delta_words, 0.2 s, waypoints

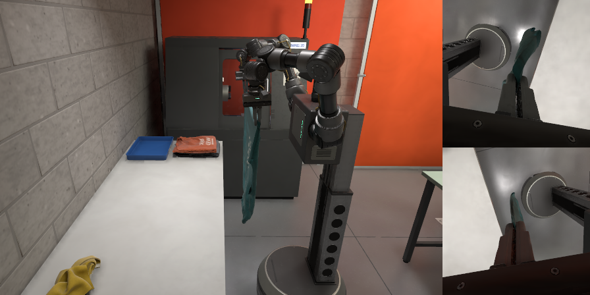R 150 377 1765, 8 100 1, 100 -8 1, 2. L 153 378 1168, 8 100 0, -100 8 0, 4. Base. Camera 934, 0 39 92, 100 -1 0

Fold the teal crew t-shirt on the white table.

R down 1 cw 1 close 2 L left 1 away 1 tipleft 1 open 1 B500500499
